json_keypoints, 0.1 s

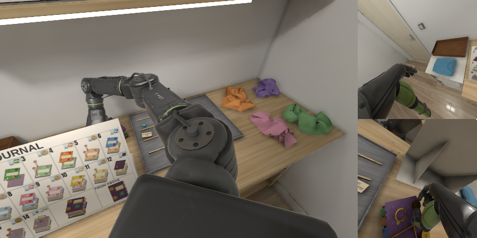R 476 -440 66, 2 -6 -100, -38 92 -7, 10, tips 16 30 107, 18 65 108, 6 45 69, -10 42 62, -22 40 56. L 498 221 524, 0 0 -100, -100 0 0, 96, tips 15 12 123, 21 -106 124, 4 -106 125, -13 -107 122, -28 -104 102. Base. Head -75 45. Camera 45 -80 623, 18 -69 -70, -97 -26 0
{"right": {"points": [473.2, -432.3, 186.2, 481.3, -454.1, 67.5, 469.8, -426.1, 65.5], "thumb": [15.8, 29.6, 106.5], "index": [18.2, 65.1, 108.5], "middle": [6.3, 45.0, 69.4], "ring": [-10.1, 42.2, 61.5], "little": [-21.7, 40.4, 55.9]}, "left": {"points": [498.2, 221.3, 643.6, 439.9, 221.3, 523.8, 555.9, 221.4, 523.5], "thumb": [15.0, 12.0, 123.1], "index": [21.1, -105.6, 124.2], "middle": [4.0, -106.2, 125.3], "ring": [-12.5, -106.9, 121.5], "little": [-28.1, -104.4, 102.2]}, "base": [0.0, 0.0, 0.000], "head": [-1.309, 0.779]}

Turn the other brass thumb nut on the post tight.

{"right": {"points": [472.5, -432.7, 186.0, 481.6, -457.1, 67.5, 468.0, -423.8, 65.1], "thumb": [17.6, 26.4, 106.3], "index": [17.2, 68.5, 108.3], "middle": [6.3, 45.0, 68.7], "ring": [-10.2, 42.1, 61.2], "little": [-21.1, 40.4, 55.5]}, "left": {"points": [498.2, 221.1, 643.7, 439.9, 221.1, 523.9, 555.9, 221.2, 523.6]}}
